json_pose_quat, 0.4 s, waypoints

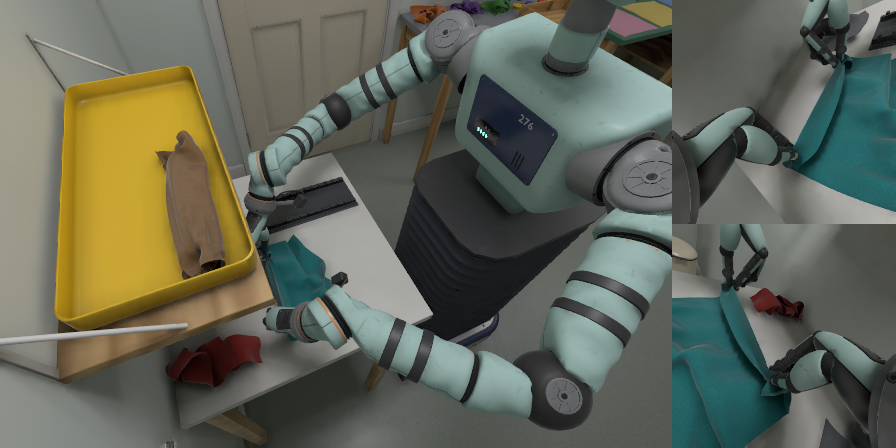R 590 -83 55, -8 12 -99, 87 50 -1, 0, tips 13 33 105, 21 41 105, 3 42 105. L 590 90 56, -8 -12 -99, -87 50 0, 0, tips 14 -33 106, 14 -45 106, 4 -41 104. Base. Camera 613 335 709, -26 -53 -80, -91 41 3
{"right": {"position": [0.590, -0.083, 0.055], "rotation": [0.063, -0.499, -0.864, -0.032], "gripper": 0.000, "thumb": [0.013, 0.033, 0.105], "index": [0.021, 0.041, 0.105], "middle": [0.003, 0.042, 0.105]}, "left": {"position": [0.590, 0.090, 0.056], "rotation": [0.064, 0.499, -0.864, 0.034], "gripper": 0.000, "thumb": [0.014, -0.033, 0.106], "index": [0.014, -0.045, 0.106], "middle": [0.004, -0.041, 0.104]}, "base": [0.000, 0.000, 0.000]}

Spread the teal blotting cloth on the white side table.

{"right": {"position": [0.611, -0.084, 0.030], "rotation": [0.061, -0.499, -0.864, -0.032], "thumb": [0.015, 0.050, 0.098], "index": [0.016, 0.030, 0.101], "middle": [0.004, 0.038, 0.102]}, "left": {"position": [0.611, 0.092, 0.030], "rotation": [0.061, 0.500, -0.863, 0.034], "thumb": [0.014, -0.053, 0.098], "index": [0.016, -0.031, 0.101], "middle": [0.004, -0.037, 0.102]}}
